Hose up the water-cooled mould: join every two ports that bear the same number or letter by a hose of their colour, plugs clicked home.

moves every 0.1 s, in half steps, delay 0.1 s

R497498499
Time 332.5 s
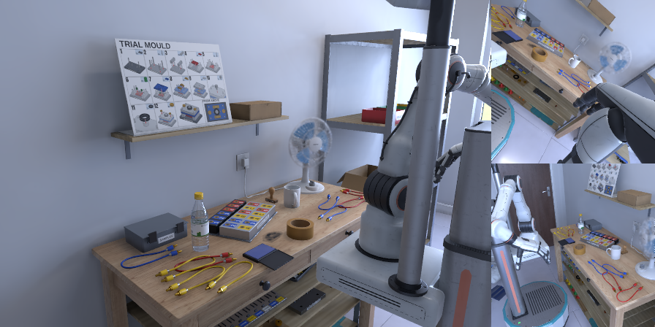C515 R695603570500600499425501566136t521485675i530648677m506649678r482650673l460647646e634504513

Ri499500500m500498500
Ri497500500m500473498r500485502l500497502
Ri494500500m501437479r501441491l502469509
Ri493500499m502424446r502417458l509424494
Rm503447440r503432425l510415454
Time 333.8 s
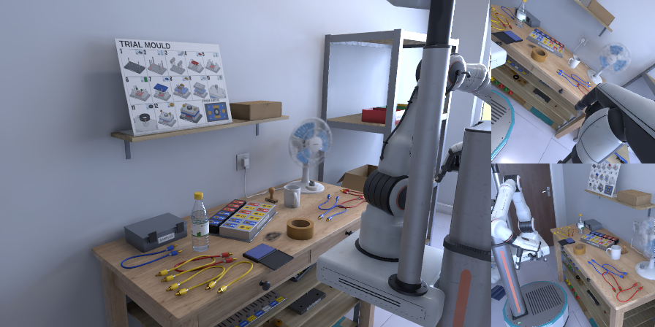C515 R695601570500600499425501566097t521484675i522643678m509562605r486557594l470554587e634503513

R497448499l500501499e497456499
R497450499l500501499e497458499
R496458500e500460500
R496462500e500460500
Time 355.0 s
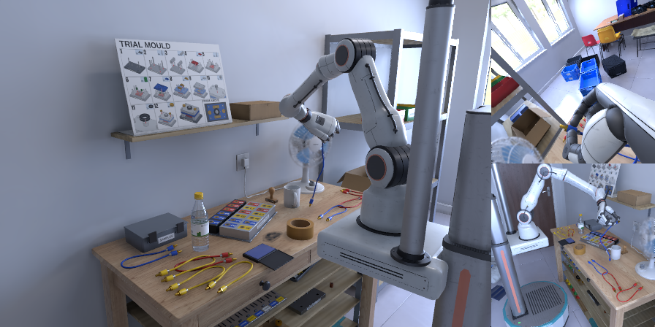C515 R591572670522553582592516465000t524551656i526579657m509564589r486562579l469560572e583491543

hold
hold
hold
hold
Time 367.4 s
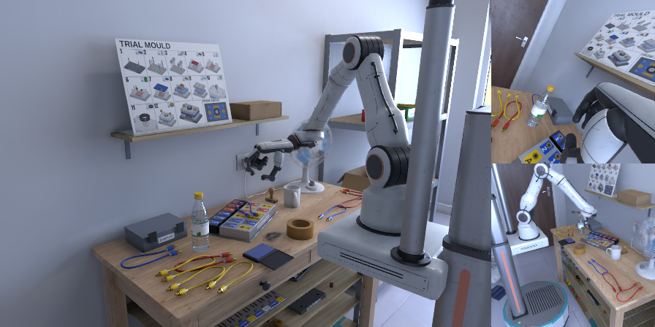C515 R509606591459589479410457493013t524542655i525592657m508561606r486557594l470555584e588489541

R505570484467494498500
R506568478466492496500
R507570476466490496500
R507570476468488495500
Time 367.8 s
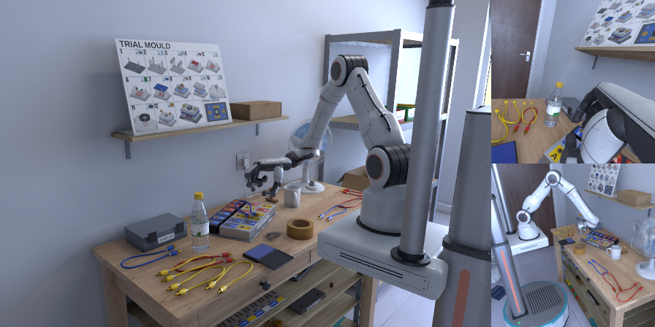C515 R510621586464581453409458499013t524542655i525592657m508561606r486557594l470555584e583502558

R508572473468486495500
R505570472469484494500
R501568477475480491500
R499552489483474489500
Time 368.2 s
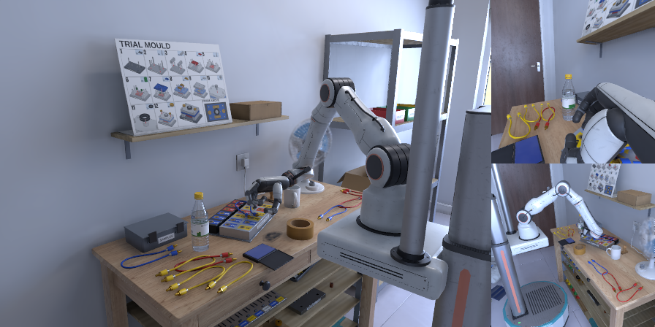C515 R512636579474568431407462497013t524542655i525592657m508561606r486557594l470555584e578521572

R498528505493472488500
R497500527506472485500
R494478542514472483500
R489464554521474484500
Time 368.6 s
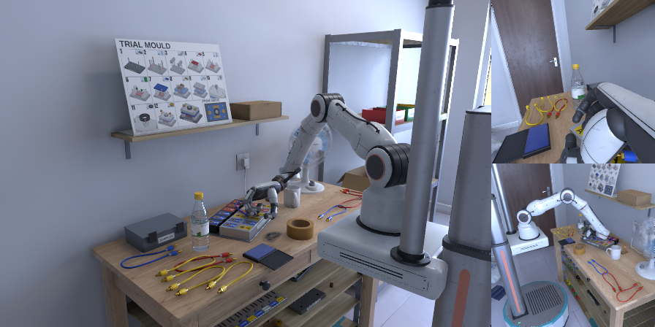C515 R513641582497567426407472478013t524542655i525592657m508561606r486557594l470555584e571534576

R484458559524478485500
R477454563527482483500
R470456567530484484500
R460468568528488485500
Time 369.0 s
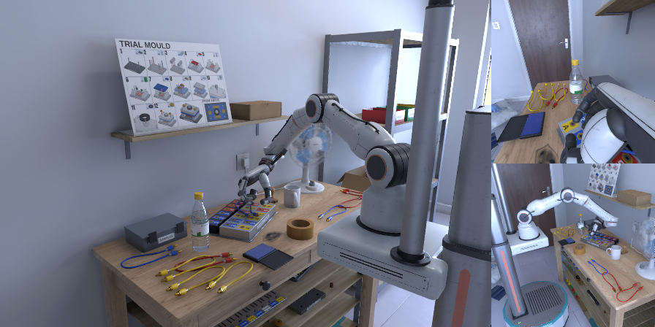C515 R510633597517578440409490460013t524542655i525592657m508561606r486557594l470555584e567534574

R451486564525492488500
R451512548518496492500
R457532530511498496500
R466538517
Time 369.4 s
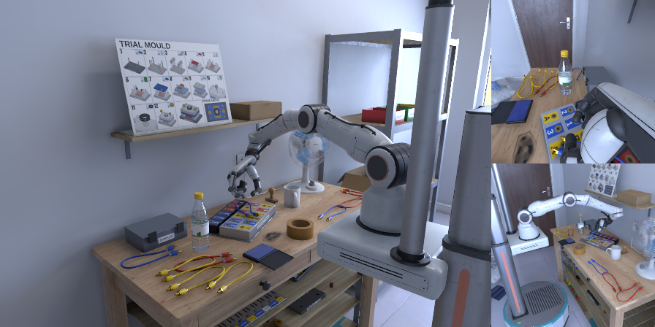C515 R501633611528584454411504455013t524542655i525592657m508561606r486557594l470555584e560543574

R475532509
R488518502
R497506499500500500500
hold
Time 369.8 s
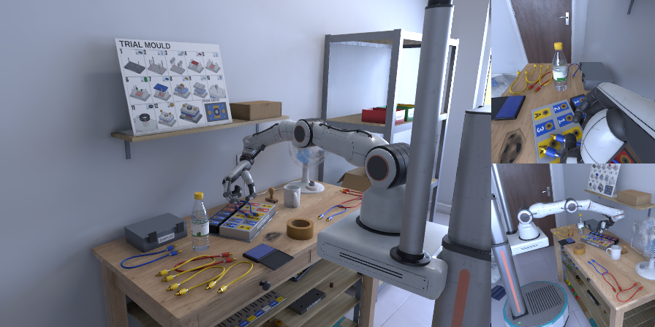C515 R496638613528585455411505454013t524542655i525592657m508561606r486557594l470555584e557556575

hold
R507510492
R514524483
R516532480
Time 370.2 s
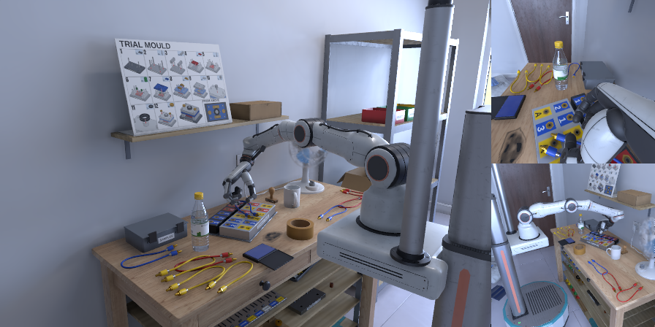C515 R497641612529585455411506454013t524542655i525592657m508561606r486557594l470555584e557556575

R514534481
R512532484
R509526488
R507522492
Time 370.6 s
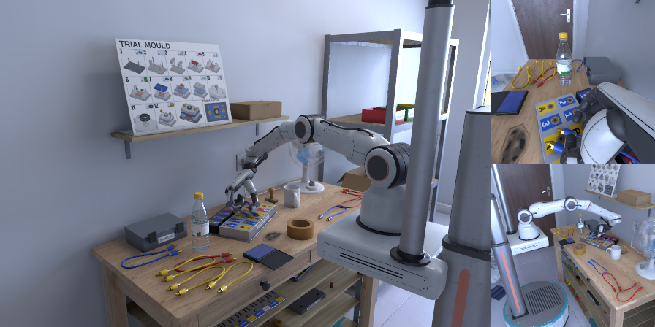C515 R500648608528584455411505454013t524542655i525592657m508561606r486557594l470555584e557552575

R505518493
R503516494
R503512496
hold
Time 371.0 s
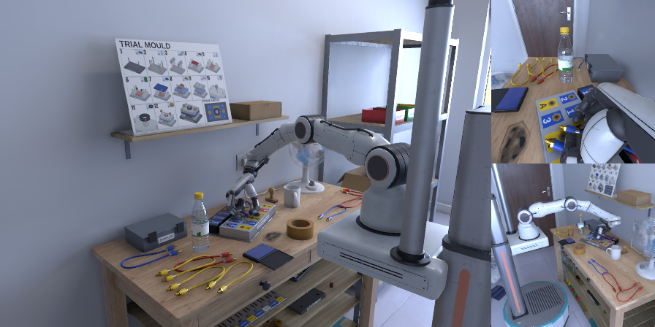C515 R500652607528585455411506454011t525544654i525592657m508561606r486557594l470555584e557553575

R503506496t499498501
hold
Rt499497501
Rt499501501i500497500
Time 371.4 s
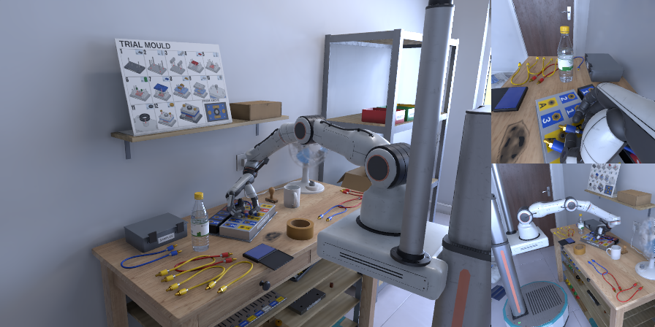C515 R500652607529585455411506454011t525543654i525591656m508561606r486557594l470555584e557553575

Rt499504501i500495500
R505502497
Rt499503500i500496500
Rt500502500i500495500
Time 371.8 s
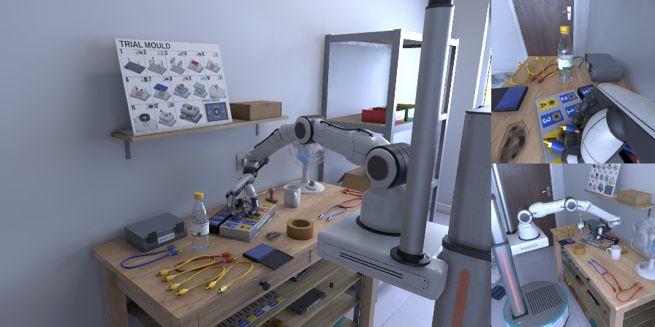C515 R500652607528585455411506454006t524547654i525587656m508561605r486557594l470555584e557553575

Rt500502500
Rt500502500i500495500
Rt500503500i501495500
Rt500499500i500500501
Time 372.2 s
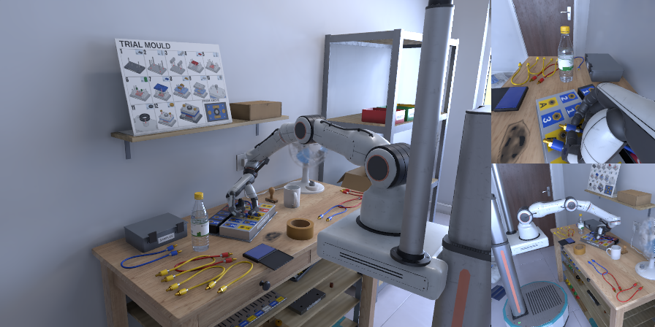C515 R500652607528585455411506454002t525549654i525583657m509561605r486557594l470555584e557553575

Rt500504498i500496498m500501499r500500498l500500499
Rt501509496i501492496m500500496r500500496l500500496
R501500497t501513495i502488494m500500495r500500496l501501496
Rm500500495r500500496l501501496
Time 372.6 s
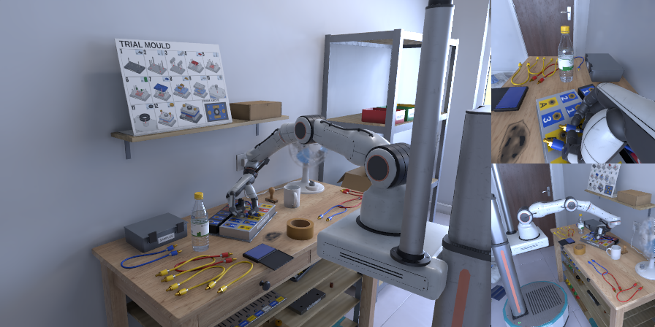C515 R500652607528585455411506454000t525550654i526580656m509561602r486557591l470556582e558553575

Rm500500495r500500496l501501496
Rm500500496r500501496
R501494497t502520491i503483491m500500496r500501496l500501497
R501482497t504529483i506474483m500500496r500501496l500501497
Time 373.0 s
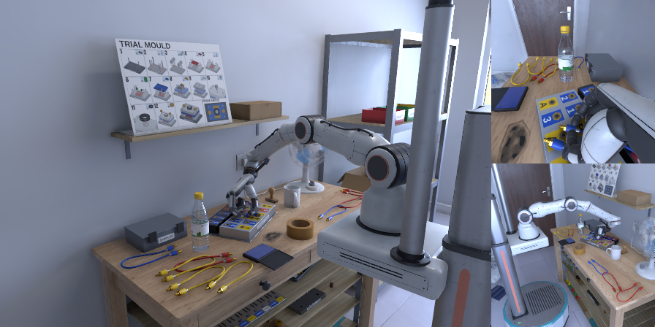C515 R500652607528585455411506454000t524550654i526580656m509562596r486557586l470557577e557553575

R499466498500500504500m500500496r500501496l500501497
R495454498502502512500t504525486i505477486m500500496r500501496l500501497
R489452501506504519500t503521489i504481489m500501496r500501496l500501497
R485456501507506526500t502517492i503485492m500501496r499501496l500501497
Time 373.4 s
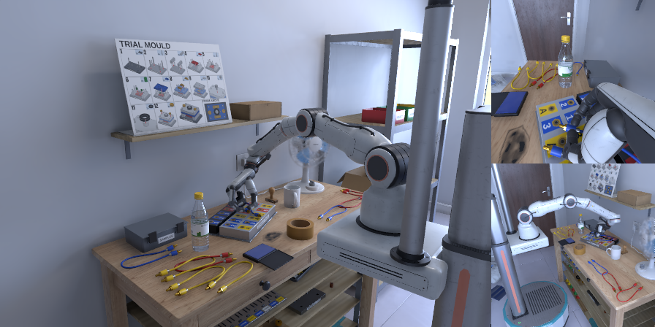C515 R499645607523587456411501455000t524551654i526580656m509562591r486558581l469558573e559547574

R480466502510506531500t502518491i503484491m500501497r499502498l500501498
R478474501511508533500t502516492i503485492m500502498r499502499
R476482502512508530500t503519490i504482490m500502500r500503500l500500501
R476488502515510531500t503522488i504479488m500501501r500502500
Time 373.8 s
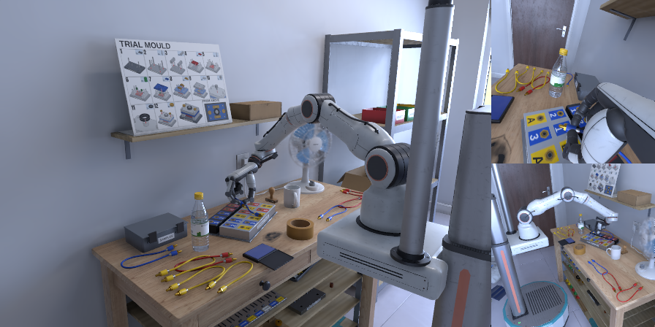C515 R493639608500593462410484459000t524551654i526580656m509564587r486560578l468560571e563534572

R473492501518510529500t503519491i504483491m500501500
R472496499522510527500t502518491i503484491
R472498499524508523500t502515493i498487493
R472498499527508520500t505518491i496484491m500499501l501500500
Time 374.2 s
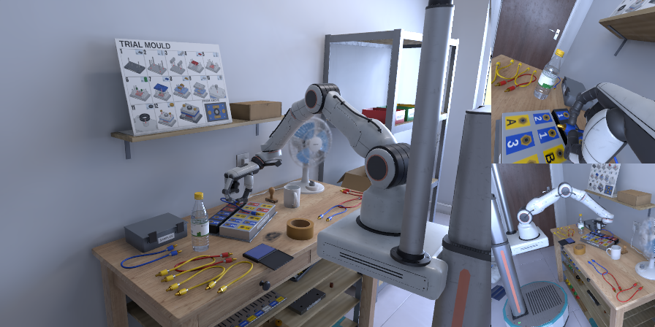C515 R485638609478595477412471462000t522552654i529580657m509565587r486562579l468560572e565525569

R470496500528508517500t506521489i504481488
R470496500531506515500t506524487i503478486
R472498499532504512500t506526485i504475484
R471498498534504508500t506529482i506473481
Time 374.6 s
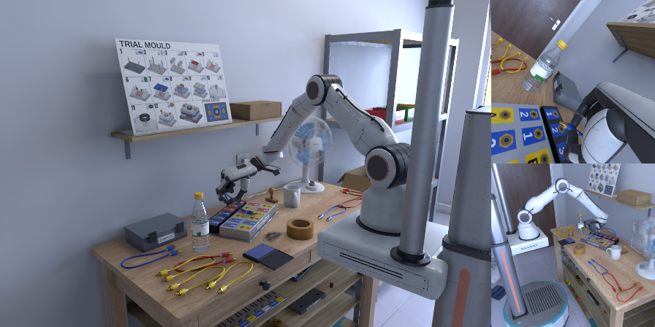C515 R478638611466594499414468460000t523552654i526580657m509564588r486562579l468560572e565518564

R471498498535504506500t506526485i505476484
R471498498536500503500t505523487i504478486
R472500499534498500500t506526485i505475484
R470504499535498497500t506529482i505473481
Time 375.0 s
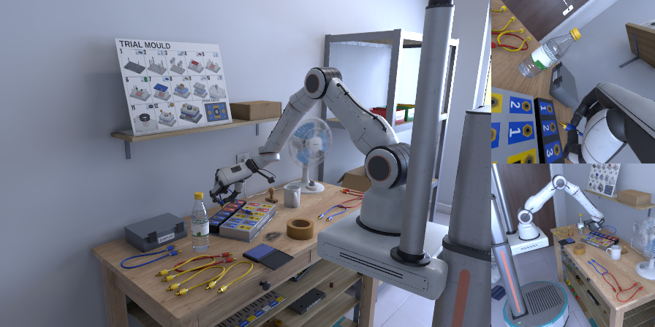C515 R471638612463590524415477454000t523552654i526580657m509564588r486562579l468560572e563512558

R471512498534498495500t506531481i506472480
R474518498528496494500
R483520498520496496500t507530482
R492522498511498496500
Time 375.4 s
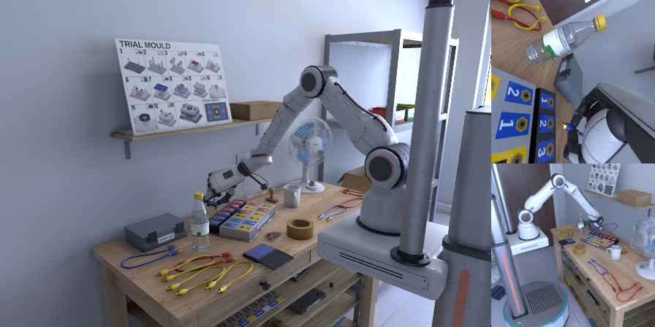C515 R465641613465584542415491448000t523552654i526580657m509564588r486562579l468560572e559511553

R499516498
R500506500t506527484i505475483
Rt505523487i504478486m500501497r499501498l500501499
Rt505519490i503482489r499501497l500501498
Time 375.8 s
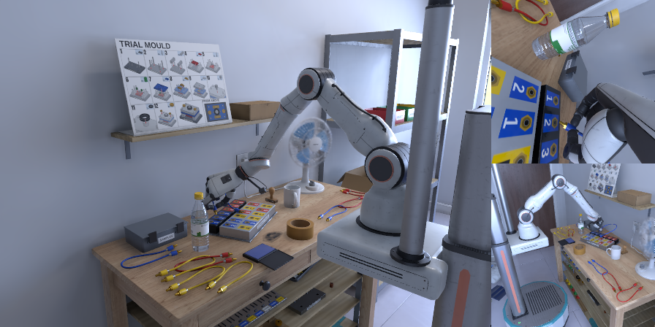C515 R464644613466583545415494447000t524552654i526580657m509564588r486562579l468560571e556512553

Rt504515493i502486492r500501498l500501499
Rt504514493m500500501r500500501l501500501
hold
Rm500499502l501499501
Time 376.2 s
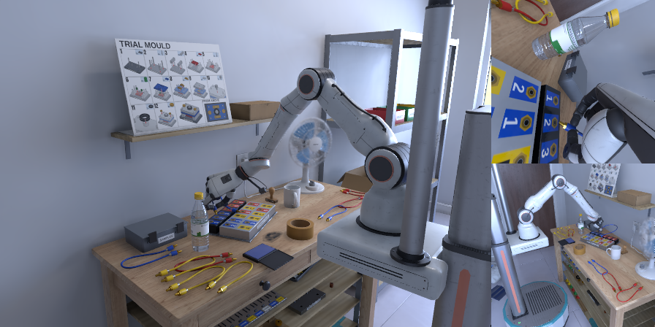C515 R464644613466583545415494447000t524551655i526580657m509565586r486562578l468561571e556512553

hold
hold
hold
hold
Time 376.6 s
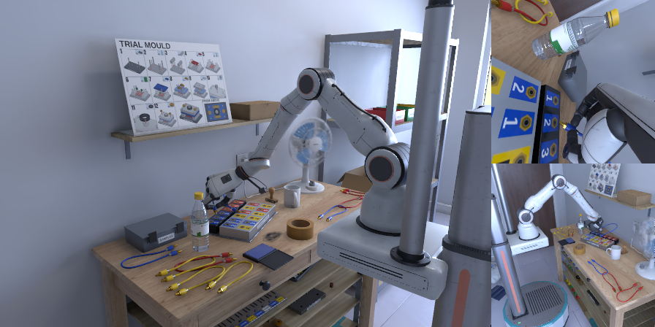C515 R464644613466583545415494447000t524551655i526580657m509564588r486562578l468560571e556512553

R502498499503500501500
R503500496513498502500
R503502494523496505500
R502502492530494504500t505517492i503485491m500500501r500499501l501499501
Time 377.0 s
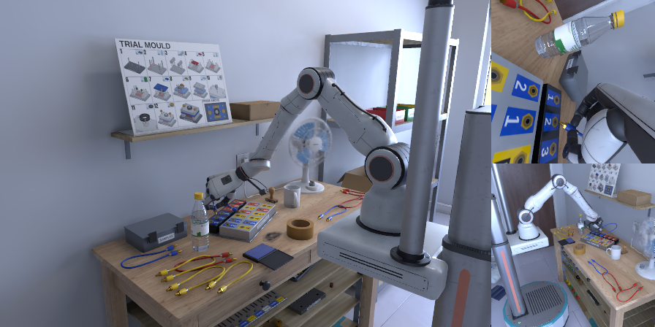C515 R464644613465579550416496446000t524551655i526580657m509564588r486562578l468560571e556512553

R503504494529494502500t504515493i502487492
R504506495517496502500l501500501
R504508495
R504508495
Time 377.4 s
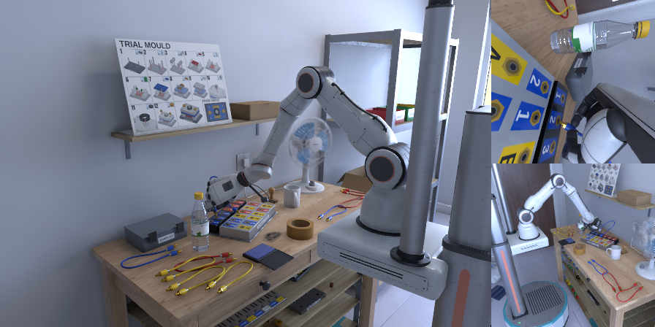C515 R464645613461570560418503443000t525551655i526580656m509564589r486561579l469559572e555511551

R503510494
R505506493
R508506489t504518491i503484491
R508506486t505521489i504481488
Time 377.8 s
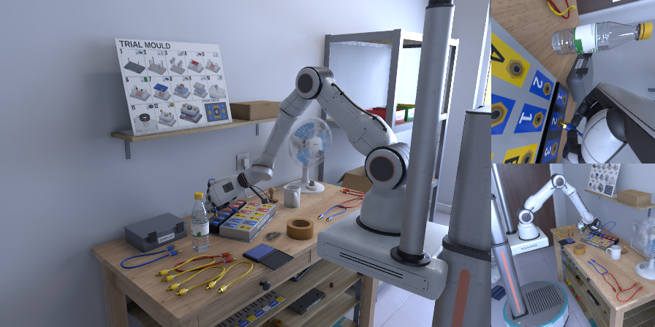C515 R464645612461569561418503443000t524551655i526580656m509564589r486561580l469559572e555512551

R510506485t506524487i505478486
R510508485t506527485i505476484
R510508485t506529483i506473482
R512508484t506531482i507472480
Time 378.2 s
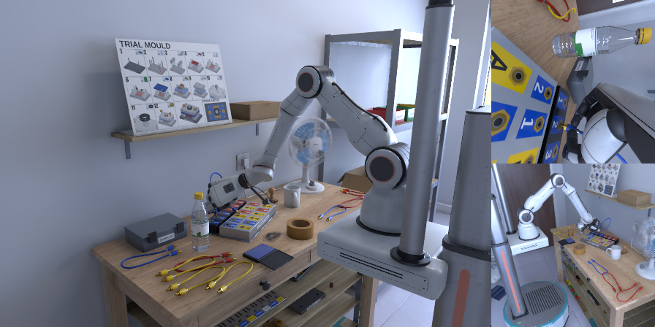C515 R465646610461569561418503443000t525551655i526580657m509564589r486561580l469559572e555511550

R513508486
hold
R507506492
Rt505532481i507470479
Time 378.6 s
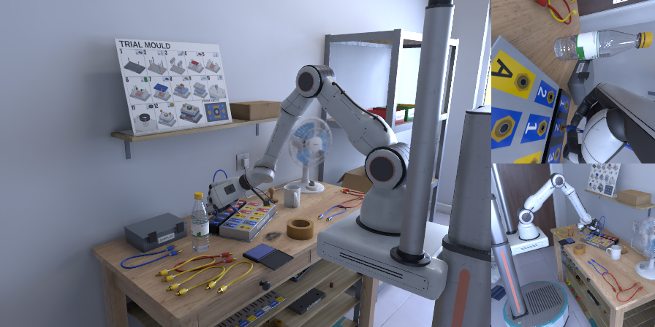C515 R466646608461569561418503443000t524552655i526581657m509564589r486561580l469559572e555510550

hold
hold
hold
hold
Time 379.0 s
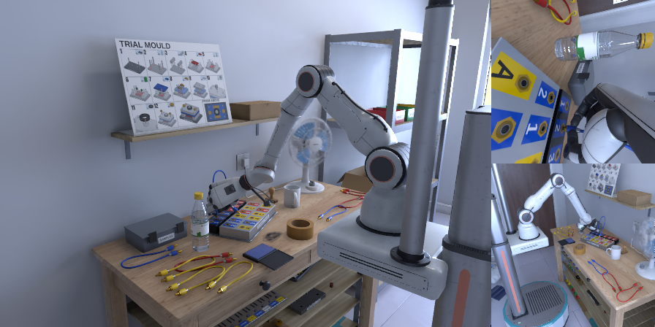C515 R466646608461569561418503443000t523552655i526581658m509564589r486561580l469559572e555510550

hold
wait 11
R504500498
hold
hold
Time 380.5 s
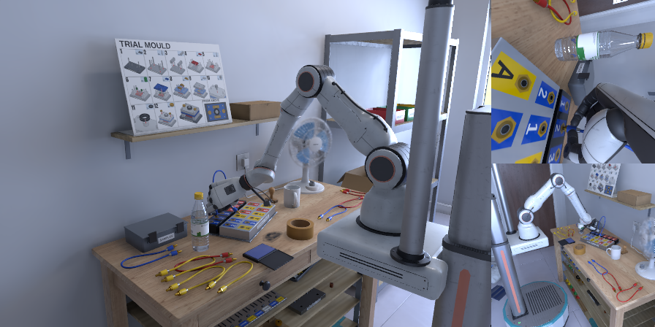C515 R466646608461569561418503443000t523552655i526581658m509564589r486561580l469559572e555510550

R504504498
hold
hold
R502502499t505529482i506472480m500500502r500500501l501499501
R502498499t503515491i503485490m500498507r500498506l501499502
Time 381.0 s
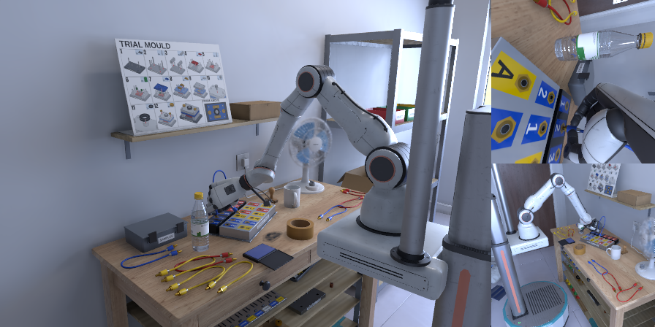C515 R466646608461569561418503443000t523552655i526581658m509564589r486561580l469559572e555510550

Rt502499498i500501497m500501510r500496512l501498506
Rt501493500i499508499m500499513r500498507l501498507
Rt501492500i499509500m500499509
R500496500t500493501m500498506r500500503
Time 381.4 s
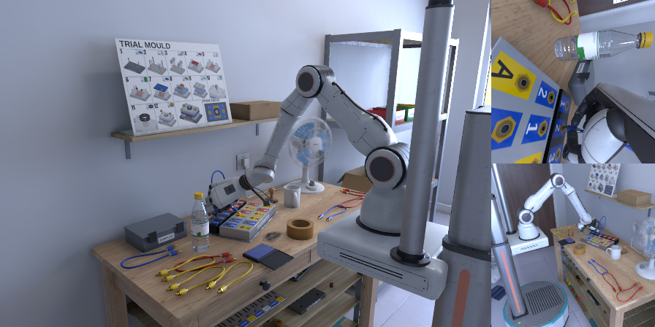C515 R466647608461570560418503443002t524550654i526583656m509563599r486558589l469557578e555510550

R500492504t500498500i500501500m500500502r500499504l500500502
R500486509497500504500r500500503l500500502
R500482512r500500503l500500502
R500486509497500504500t500501500l500500502
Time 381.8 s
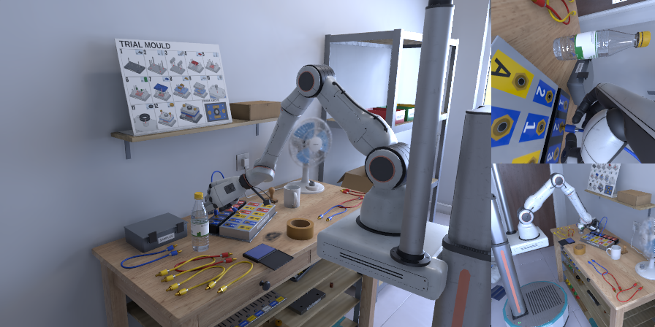C515 R466645609460570560418502443010t524544655i525589657m509562605r486557593l469556582e556510550

R500492504
Rl501499501
Rr500500499l501499501
hold
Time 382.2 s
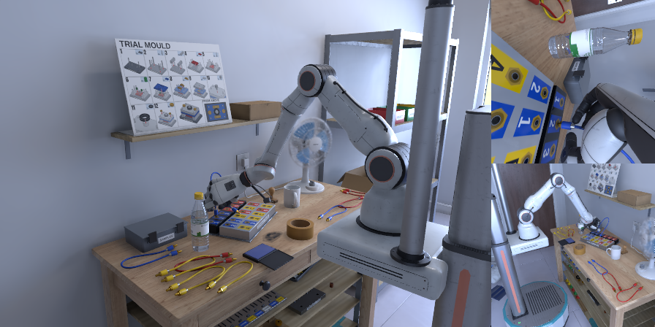C515 R465643610459570559418500443009t524545655i525589657m509562605r486557595l469556584e556510551

Rm499500501
hold
hold
hold
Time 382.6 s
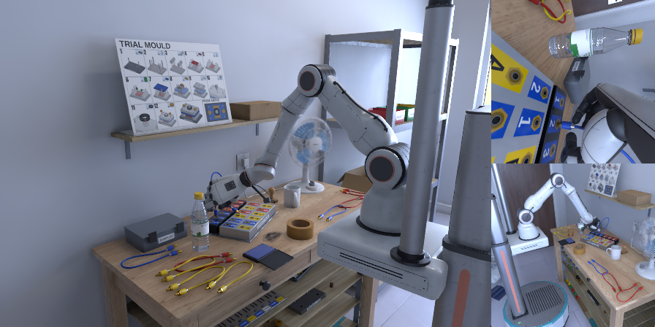C515 R466643610459570559418500443009t524545655i525589657m508562605r486557594l470555584e556510551

hold
R498498501t500505500i500495500
R494498501
Ri500495500
R498496501t500503500i501495500
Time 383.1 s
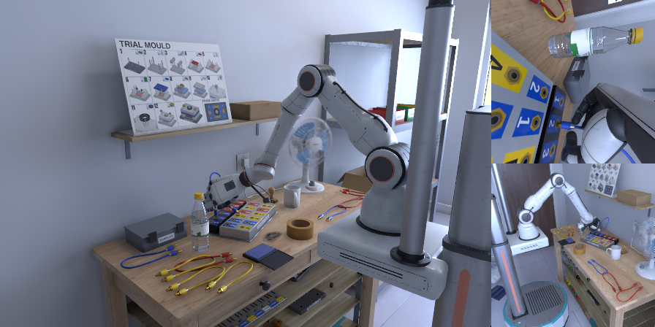C515 R465644610459570559418500443003t524549655i525586657m508562605r486557594l470555584e556510551

Ri501495500
Rt500503500i501494500
Rt500503500i500494500
Rt500504500i500499499
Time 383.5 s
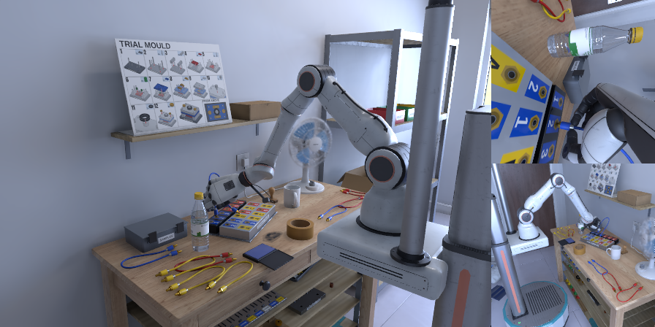C515 R464643611459570559418500443000t524551655i526581657m508561605r486557594l470555584e556510551

Rt501508496i501490495m501500498r500500498l500500499
R502500499t502517491i503482490m501500495r500500496l501500496
R504504498t503519489i504480488r500500496l501501496
R506508499t502514493i503485492m500500495r500500496l501501496
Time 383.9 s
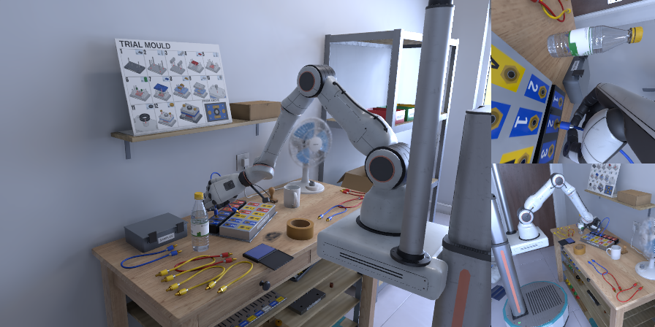C515 R464643611459570559418500443000t525554655i526578657m509561603r486557592l470556583e556510551

R510514497t502517491i503483490m500500495r500500496l501501496
R513520495t503519489i504480488r500501496
R515528494t503522487i504477486m500500496r500501496l500501497
R516534496t504525486i503475484m500500496r500501496l500501497
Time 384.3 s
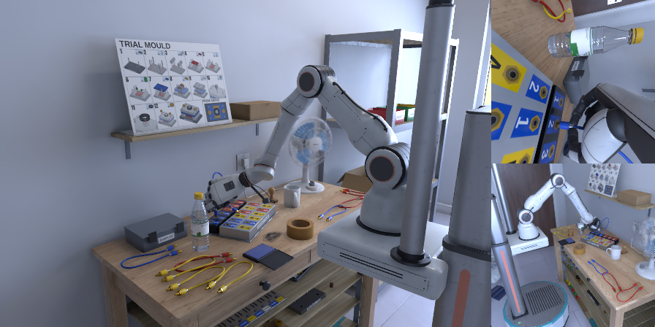C515 R464644610458569559418499443000t525555654i529578656m509562596r486557586l470557577e556511551

R514536497t505527484i505473482m500500496r499501496l500501497
R515538494t505528483i506472482m500501496r499501496l500501497
Rr499501497
Rm500502498r500502498l500501499
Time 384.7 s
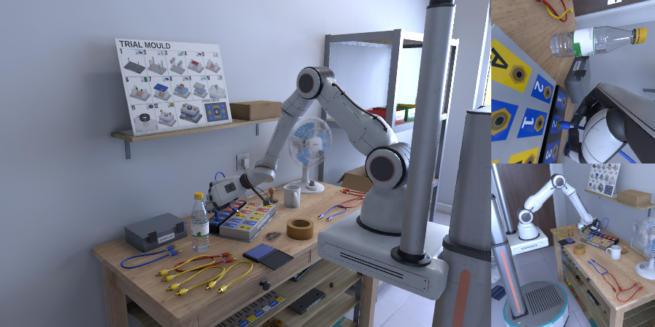C515 R465645610458569559418499443000t523556653i526577655m509562591r486559582l469558574e555512552

hold
R517538493
R515536494
R513526495
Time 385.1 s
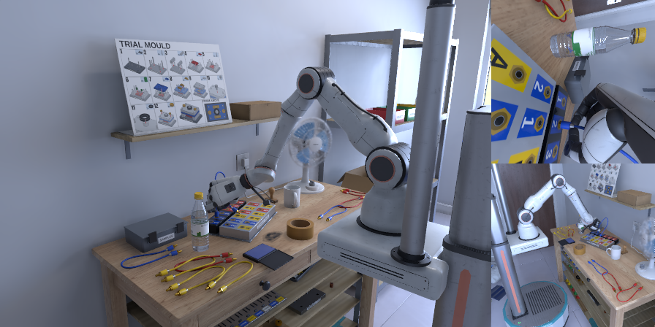C515 R465645611458569559418498443000t523556653i526577655m509564589r486560580l469559572e556512552

R509516495
R505506497
R504498498
R504494498
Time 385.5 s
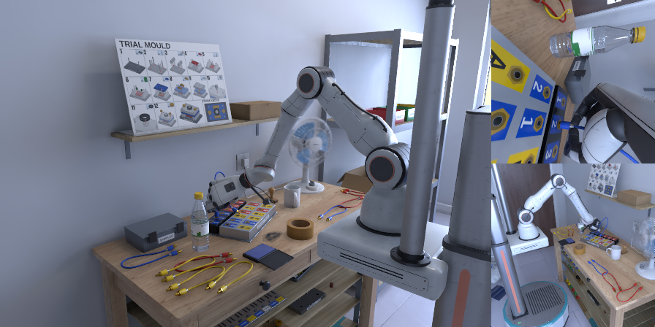C515 R465645611459570558418499443000t523556653i526577655m509564589r486560580l469559572e556511552

R505492497r499501499
Rt505528483
hold
Ri506472481
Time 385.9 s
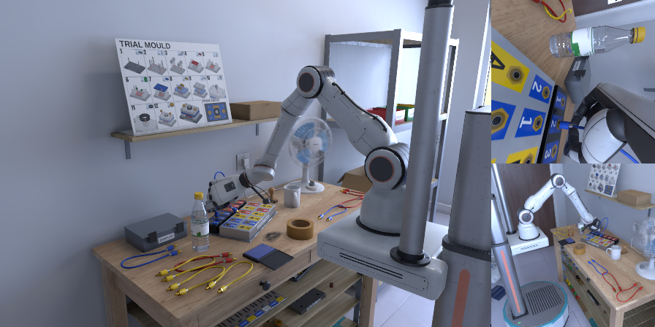C515 R465645610459570559418500443000t524556653i526577655m509564589r485561580l469559572e556511551

hold
Ri506473481
Rt504519489i504482488m500500503r500499502l501499502
Rt502501498i501499497m500499506r500499505l502497505
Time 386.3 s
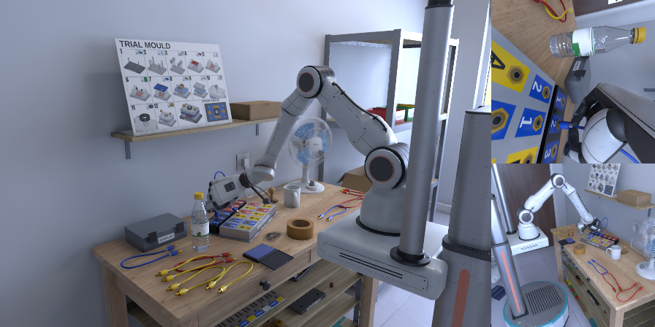C515 R465645610459570559418500443000t524556653i527577655m509564589r485561580l469559572e556511551

Rt501488502i498513501m500496511r501496510l501497509
Rt501486503i498515501m499499512r500497511l500498506
Rt500486502i498514502m499500508r500499508
Rt499495500i499504501m499501505r500500503l500500502
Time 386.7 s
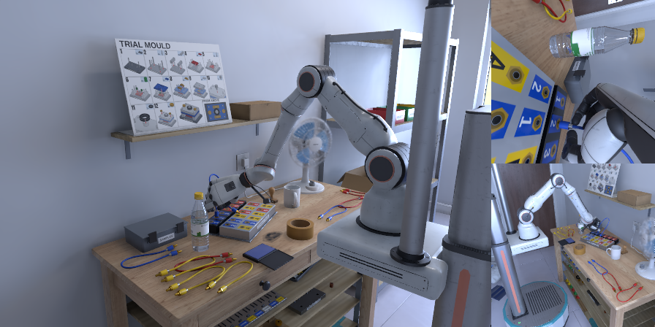C515 R465644610459569559418500443006t525546655i525588656m509561601r486557590l469556581e556510551

Rt500500499m500500503r500500502l501500502
Ri500498500r500500501l501500502
Rm500501502l501500502
Rm500501502
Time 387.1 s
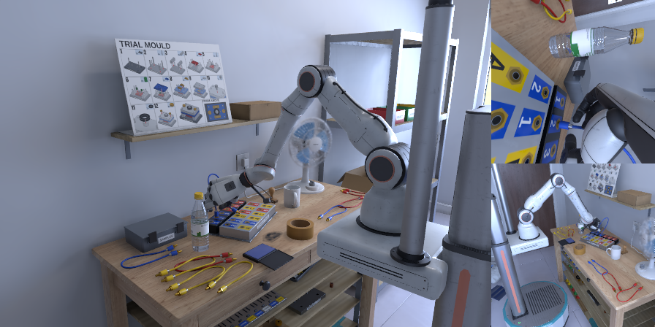C515 R465644610459570559418500443014t524542655i524592657m509561605r486557594l470556583e556510551

hold
R502498499
R503492496
R505484493
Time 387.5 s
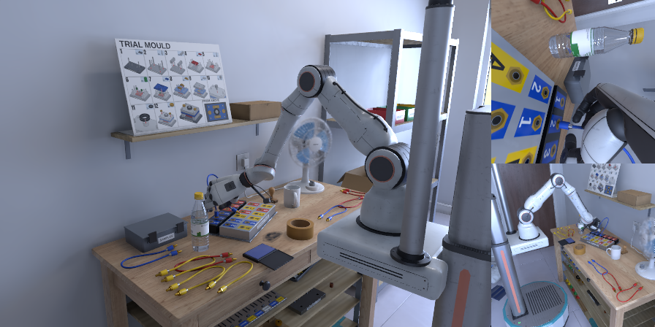C515 R465644610459570559418500443013t524542655i524592657m509562606r486557594l470556584e556510551

R508478489
R509472488m500501500
R510462485m500500499
R513454482
